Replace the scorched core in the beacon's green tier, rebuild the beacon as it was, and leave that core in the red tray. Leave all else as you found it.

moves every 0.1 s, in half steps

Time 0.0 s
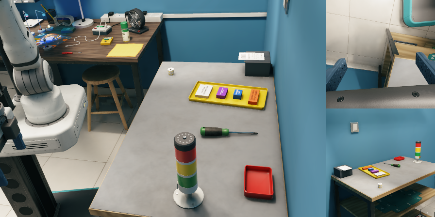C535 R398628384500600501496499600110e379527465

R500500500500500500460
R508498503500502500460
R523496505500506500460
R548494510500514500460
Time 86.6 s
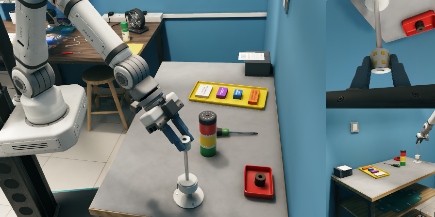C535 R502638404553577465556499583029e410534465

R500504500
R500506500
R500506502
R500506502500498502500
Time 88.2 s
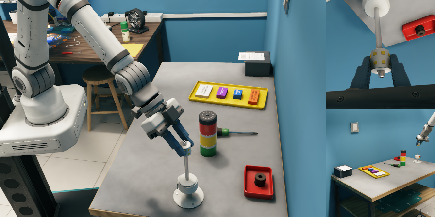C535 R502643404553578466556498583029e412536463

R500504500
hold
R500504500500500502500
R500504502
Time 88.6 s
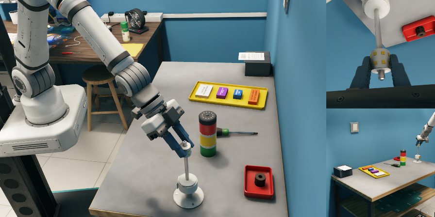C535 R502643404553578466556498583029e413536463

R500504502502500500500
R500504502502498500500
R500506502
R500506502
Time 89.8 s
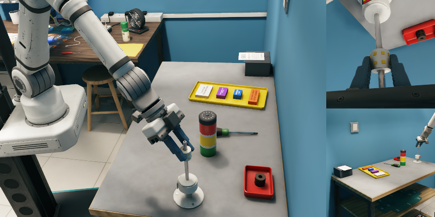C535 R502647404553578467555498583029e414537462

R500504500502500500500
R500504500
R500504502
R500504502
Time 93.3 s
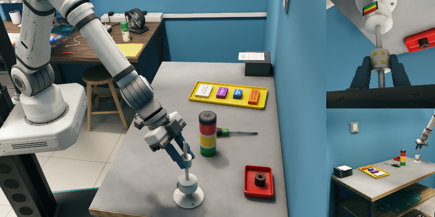C535 R501655404550580467556499583029e419539459

R498518498498500500500
R498524498496500497500
R500544500497500494500
R500548500497500494500
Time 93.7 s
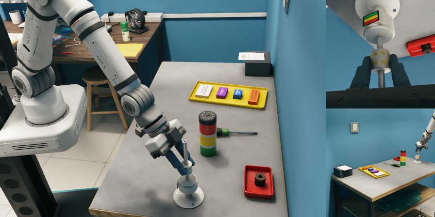C535 R502661404552578465556500583029e421542458

R500542500
R500532500498500498500
R502520500
R500512500
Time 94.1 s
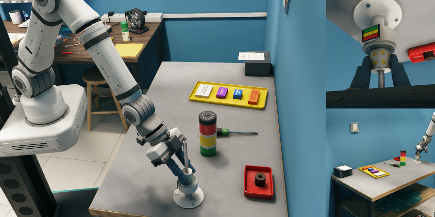C535 R502667404553577464556500583029e425546455

R500508500
hold
hold
R500500500
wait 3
R500500500500500500540
R500500500500500500540
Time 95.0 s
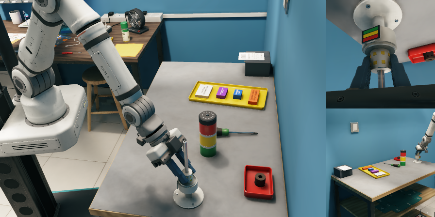C535 R502667404553577464556500583029e426546455

R500500500500500500540
R500500500500500500540
R500500500500500500533
hold
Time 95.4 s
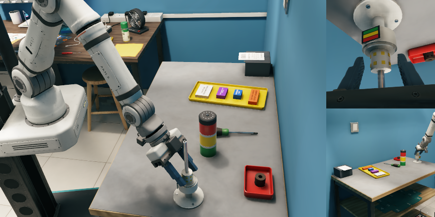C535 R502667404553577464556500583057e426546455

hold
hold
R496498503
R487498510500500498500
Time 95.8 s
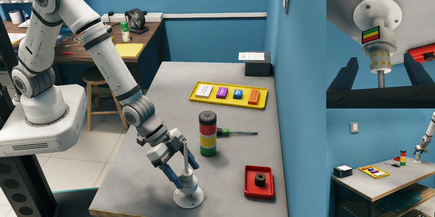C535 R501667404553577464556500583072e425546455

R472494520497500496500
R452490537497498496500
R449488555497496494500
R465496571495492493500
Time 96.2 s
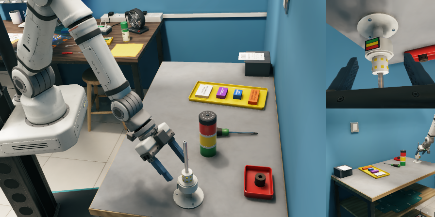C535 R493665411556574463555500583072e421541459

R489506584495484491500
R513516593494478489500
R525522599492476487500
R530526603492474485500
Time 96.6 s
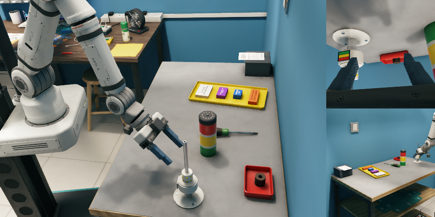C535 R493668431567567468543500590072e424542464

R532524601494472485500
R529522595496474486500
R525518581498478488500
R518514558499484492500
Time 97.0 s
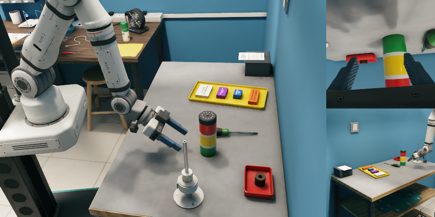C535 R499673451578559479526500597072e434547469

R510508533499490494500
R504502514
R501500504500498500500
hold
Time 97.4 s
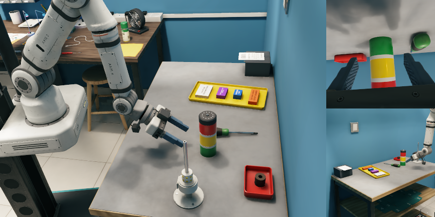C535 R501674455580557483521500598072e436549471

hold
R508500497
R515502494
R531508492500498500500
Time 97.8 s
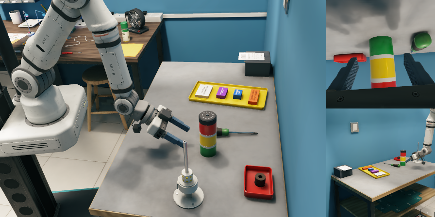C535 R502674455580557483521500598072e437549470

R543514490
R553516489
R555514489
R553514489
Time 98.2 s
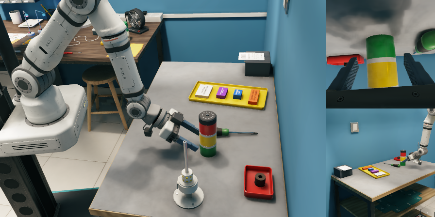C535 R513677452580557483520500598072e442554469

R549514489
R535510491
R522506495
hold
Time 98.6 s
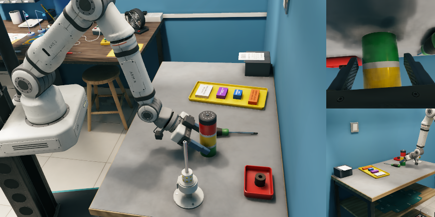C535 R521680451580557483520500598072e445558469

R504500499
hold
hold
R498500500500498500479
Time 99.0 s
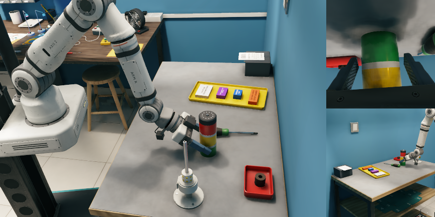C535 R521680451580557483520500598072e445558469

hold
hold
R500498500
hold
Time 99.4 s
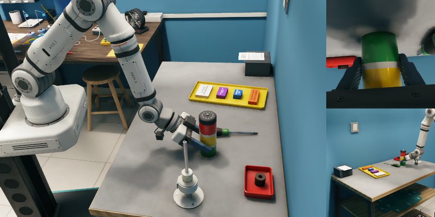C535 R521680451580557484519500598055e445558469

hold
R500498500500500500494
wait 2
R498496500
R498492500
R498480500
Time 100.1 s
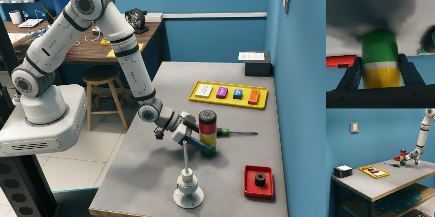C535 R521679451580558484519500598055e445557469

R500466500
R498446500
R498428500
R498414500
